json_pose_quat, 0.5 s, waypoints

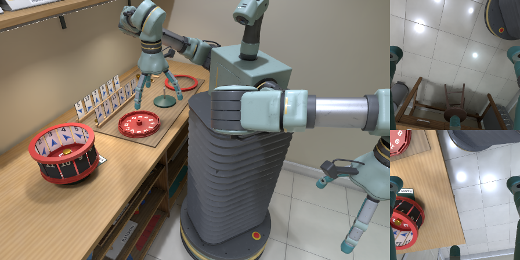R 383 6 347, 0 0 -100, 0 100 0, 142, tips 0 -82 147, 71 41 147, -71 41 147. L 165 589 338, 0 0 -100, 0 -100 0, 142, tips 0 82 147, 71 -41 147, -71 -41 147. Base. Camera 587 713 759, -36 -71 -61, -90 43 3
{"right": {"position": [0.383, 0.006, 0.347], "rotation": [0.002, 0.000, -1.000, 0.001], "gripper": 0.142, "thumb": [0.000, -0.082, 0.147], "index": [0.071, 0.041, 0.147], "middle": [-0.071, 0.041, 0.147]}, "left": {"position": [0.165, 0.589, 0.338], "rotation": [0.001, 1.000, -0.001, -0.002], "gripper": 0.142, "thumb": [0.000, 0.082, 0.147], "index": [0.071, -0.041, 0.147], "middle": [-0.071, -0.041, 0.147]}, "base": [0.000, 0.000, 0.000]}

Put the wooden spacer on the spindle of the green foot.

{"right": {"position": [0.380, -0.021, 0.335], "rotation": [0.001, 0.000, -1.000, 0.000], "gripper": 0.122, "thumb": [0.000, -0.070, 0.147], "index": [0.059, 0.034, 0.147], "middle": [-0.059, 0.034, 0.147]}, "left": {"position": [0.164, 0.589, 0.338], "rotation": [0.000, 1.000, -0.001, -0.001]}}
